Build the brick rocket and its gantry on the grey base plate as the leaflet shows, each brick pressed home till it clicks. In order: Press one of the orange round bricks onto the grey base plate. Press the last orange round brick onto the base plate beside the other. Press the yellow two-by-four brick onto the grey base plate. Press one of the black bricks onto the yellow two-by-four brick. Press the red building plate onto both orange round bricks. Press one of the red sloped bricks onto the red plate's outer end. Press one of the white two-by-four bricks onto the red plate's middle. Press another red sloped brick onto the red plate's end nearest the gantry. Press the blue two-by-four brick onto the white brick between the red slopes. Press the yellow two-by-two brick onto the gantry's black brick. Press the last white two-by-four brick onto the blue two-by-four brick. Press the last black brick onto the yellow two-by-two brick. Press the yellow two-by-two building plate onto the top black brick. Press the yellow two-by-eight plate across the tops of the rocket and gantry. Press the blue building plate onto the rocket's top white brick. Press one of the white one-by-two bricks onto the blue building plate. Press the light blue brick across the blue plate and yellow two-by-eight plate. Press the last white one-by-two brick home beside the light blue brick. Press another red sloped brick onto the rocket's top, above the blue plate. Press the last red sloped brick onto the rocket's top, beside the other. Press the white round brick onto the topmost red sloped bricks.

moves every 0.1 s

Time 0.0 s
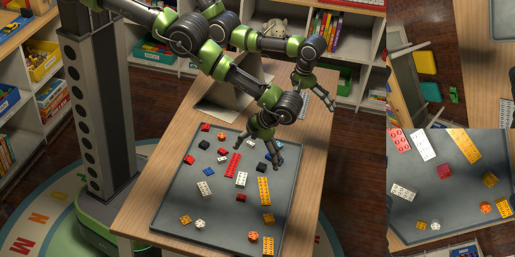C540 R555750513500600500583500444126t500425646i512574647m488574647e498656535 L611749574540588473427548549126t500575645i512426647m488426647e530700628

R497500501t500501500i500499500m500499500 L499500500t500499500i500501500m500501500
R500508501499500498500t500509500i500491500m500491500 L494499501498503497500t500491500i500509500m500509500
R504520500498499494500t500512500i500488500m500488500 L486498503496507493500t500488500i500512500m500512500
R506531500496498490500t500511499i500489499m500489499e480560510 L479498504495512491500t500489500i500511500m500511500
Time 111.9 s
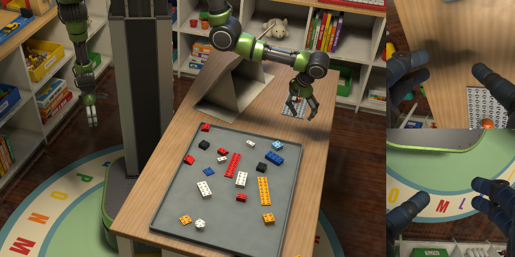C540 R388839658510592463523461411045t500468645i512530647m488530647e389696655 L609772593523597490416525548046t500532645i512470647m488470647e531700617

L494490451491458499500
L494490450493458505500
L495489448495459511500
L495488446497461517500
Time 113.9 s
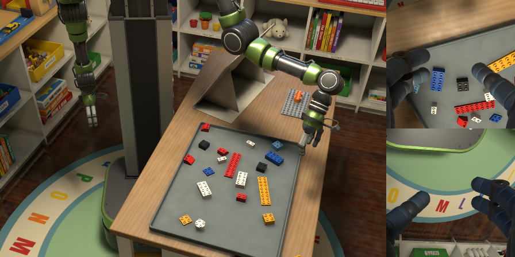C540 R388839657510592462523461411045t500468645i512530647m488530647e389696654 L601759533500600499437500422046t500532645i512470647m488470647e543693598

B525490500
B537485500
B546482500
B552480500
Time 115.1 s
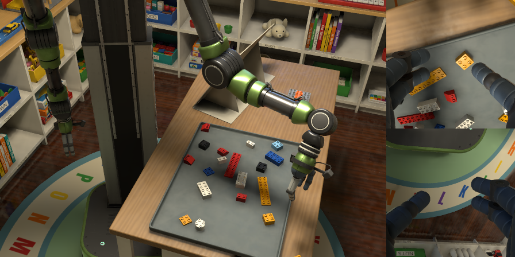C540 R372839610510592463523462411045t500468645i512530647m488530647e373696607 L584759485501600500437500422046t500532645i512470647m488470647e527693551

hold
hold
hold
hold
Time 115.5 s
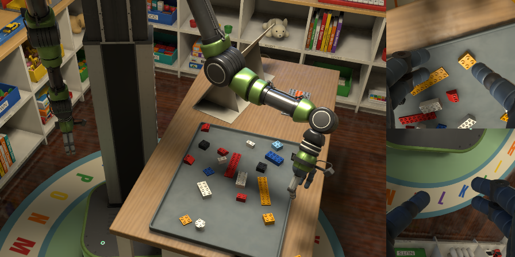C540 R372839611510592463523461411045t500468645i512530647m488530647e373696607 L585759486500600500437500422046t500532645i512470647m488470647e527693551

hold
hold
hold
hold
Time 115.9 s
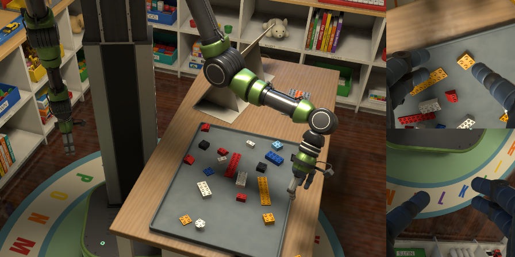C540 R372839610510592463523461411045t500468645i512530647m488530647e373696607 L585759486500600500437500422046t500532645i512470647m488470647e527693551

R500506501e499501504 L499504501e500503500
R499512500e499508504 L499510500e500510500
R499522500e500517501 L499519500e500518500
R499530500e502527493 L499528500e500524500
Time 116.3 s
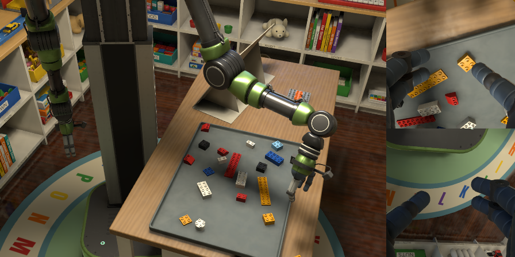C540 R372843610510592463523461411045t500468645i512530647m488530647e373699606 L585763486500600500437500422046t500532645i512470647m488470647e527695551

R499535501e504532486 L499532500e501527500
R500535500e503533488 L500532500e500528500
R500534501e502531493 L500531500e500528500
R500533500e500529499 L499530500e500528500
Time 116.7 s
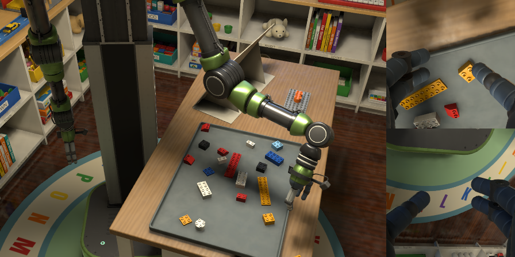C540 R372853610510592463523461411045t500468645i512530647m488530647e374710601 L585773486500600500437500422046t500532645i512470647m488470647e527704551

R499531501e498526506 L499528501e500529500
R499531501e498526506 L499528501e500528500
R499529502e496523513 L499526501e500528500
R499524501e492516527 L499521500e499528501
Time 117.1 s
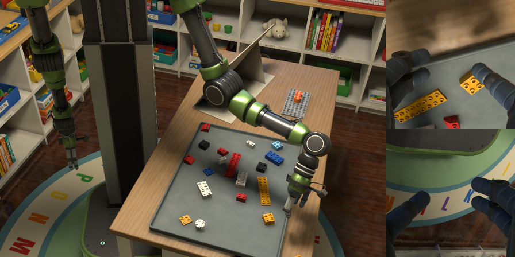C540 R372862610510592463523461411045t500468645i512530647m488530647e374718602 L585782486500600500437500422046t500532645i512470647m488470647e527713551

R499516501e493508525 L500513500
hold
hold
hold
L499501500
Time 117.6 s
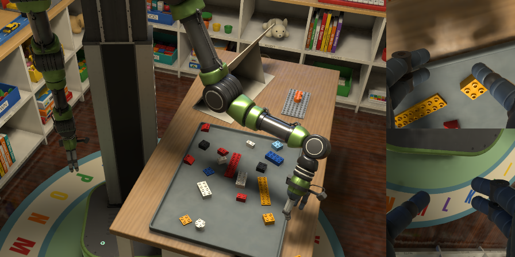C540 R372864610510592463523461411045t500468645i512530647m488530647e373721607 L585784486500600500437500422046t500532645i512470647m488470647e527718551

hold
hold
L498501491500493500500
L497501481500485500500
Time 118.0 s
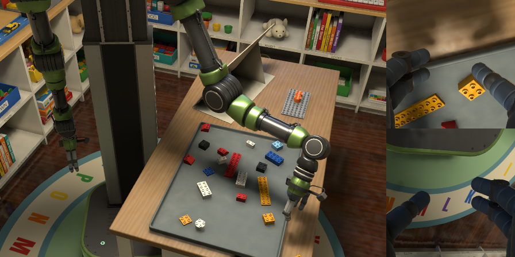C540 R372864610510592463523461411045t500468645i512530647m488530647e373721607 L585784484500600500440500420046t500532645i512470647m488470647e527718551

L495501467500475500500
L494501457500468500500
L492501450500463500500
L492501446499460500500
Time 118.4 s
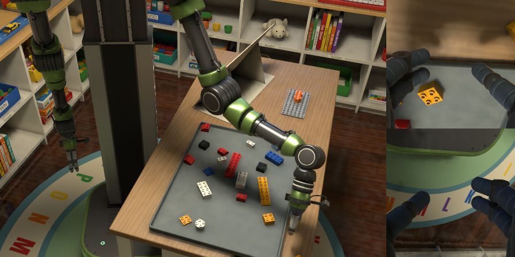C540 R372864610510592463523461411045t500468645i512530647m488530647e373721607 L582784471500600501471501404046t500532645i512470647m488470647e526717547

L492501444499459499500
L492502445499459499500
L492501448499462499500
L493502453499466499500
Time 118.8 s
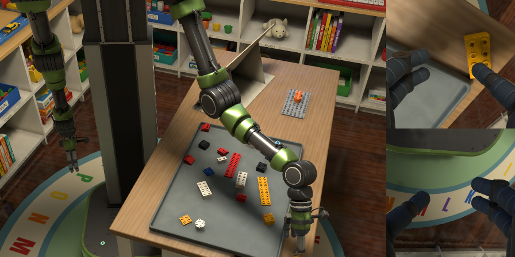C540 R372864610510592463523461411045t500468645i512530647m488530647e373721607 L580785454499600501515501401046t500532645i512470647m488470647e524714538

L494505462498473499500
L496509473499480499500
L497509484499488499500
hold
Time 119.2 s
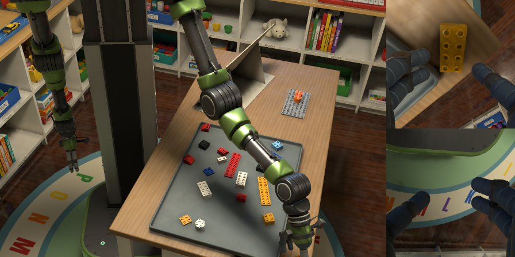C540 R372864610510592463523462411045t500468645i512530647m488530647e373721607 L578787445500600501536501407046t500532645i512470647m488470647e525709530

hold
hold
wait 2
L502500502500499500500
L504501503
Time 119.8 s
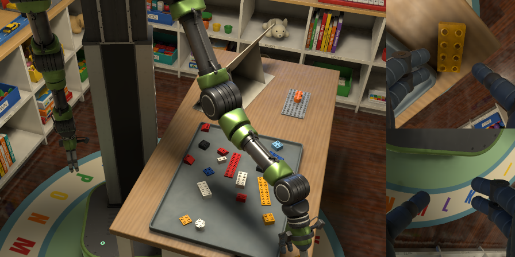C540 R372864610510592463523461411045t500468645i512530647m488530647e373721607 L578787445500600500537500407046t500532645i512470647m488470647e525709530

L505504504
L504509504500499500500
L503514503
L501517502
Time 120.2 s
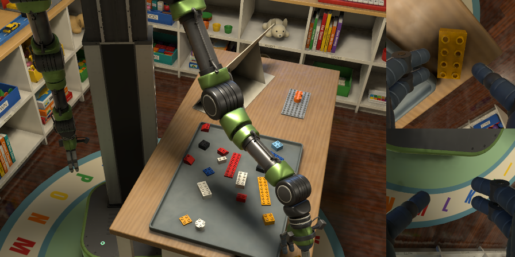C540 R372864610510592463523461411045t500468645i512530647m488530647e373721607 L580790446500600500538500408046t500532645i512470647m488470647e526708529

L500517502
L500515501t500496500i500504500m500505500
L500510501t500488500i500512500m500512500
L500507500t500488500i500512500m500512500
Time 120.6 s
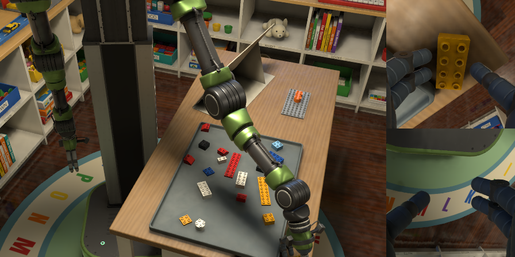C540 R372864610510592463523461411045t500468645i512530647m488530647e373721607 L580794446500600500538500408037t500528645i512474647m488474647e527706527

Lt500488500i500512500m500511500
Lt500495498i500504498m500504498
Lt500485493i500512495m500513495
Lt500475487i500520491m500521491
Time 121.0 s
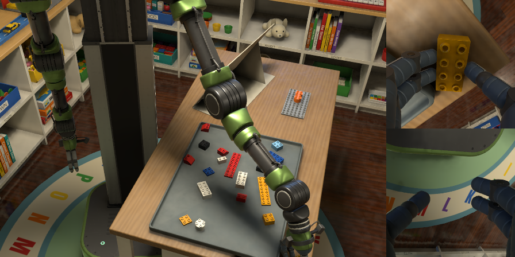C540 R372864610510592463523461411045t500468645i512530647m488530647e373721607 L580795446500600500538500408027t500523645i512479647m488479647e528706527

Lt500473486i500521491m500522491
Lt500473487i500523491m500523491
Lt500474488
hold
hold
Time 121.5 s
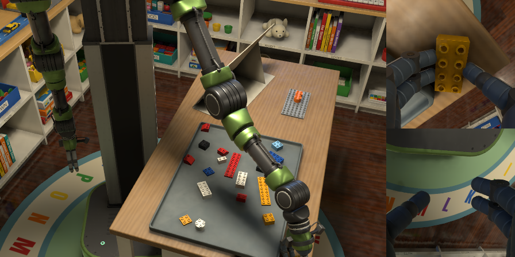C540 R372864610510592463523461411045t500468645i512530647m488530647e373721607 L580795446500600500538500408025t500521644i512479646m488479646e528706527

L499489500
L499477501
L500465501
L499461502
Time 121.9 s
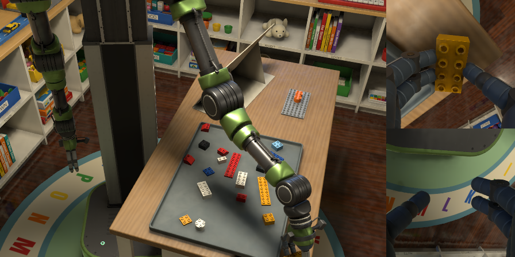C540 R372864610510592463523462411045t500468645i512530647m488530647e373721607 L580788446500600500538500408025t500521644i512479646m488479646e526708529

L500470501
L499483501
hold
hold
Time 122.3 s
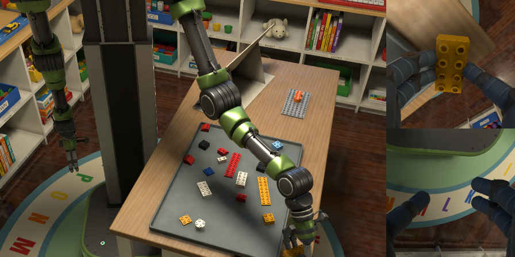C540 R372864610510592463523461411045t500468645i512530647m488530647e373721607 L580782446500600500538500408025t500521644i512479646m488479646e524710532

hold
hold
R500500501e499496505 L500498501
R500495501e499490505 L500492501e500493501
R500486501e499482505 L500484500e500484501
